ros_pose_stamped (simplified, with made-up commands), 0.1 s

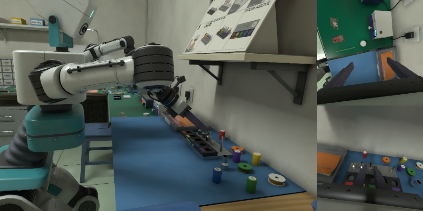R 572 -212 71, 76 -11 -64, -14 -99 0, 27. L 464 221 169, 37 -5 -93, 92 -13 37, 128. Base. Camera 111 -880 326, 37 91 -21, 93 -37 4
right_pose: {position: {x: 0.5721, y: -0.2118, z: 0.0711}, orientation: {x: 0.904, y: -0.066, z: 0.422, w: 0.029}}
right_gripper: {position: 0.0271}
left_pose: {position: {x: 0.4644, y: 0.2213, z: 0.1695}, orientation: {x: 0.743, y: 0.642, z: 0.124, w: 0.144}}
left_gripper: {position: 0.1280}
base: {forward: 0.0000, left: 0.0000, turn_left: 0.000}

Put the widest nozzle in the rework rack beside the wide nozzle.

right_pose: {position: {x: 0.5614, y: -0.2294, z: 0.0782}, orientation: {x: 0.904, y: -0.066, z: 0.422, w: 0.029}}
left_pose: {position: {x: 0.4647, y: 0.2215, z: 0.1693}, orientation: {x: 0.743, y: 0.642, z: 0.124, w: 0.144}}
base: {forward: 0.0000, left: 0.0000, turn_left: -0.001}
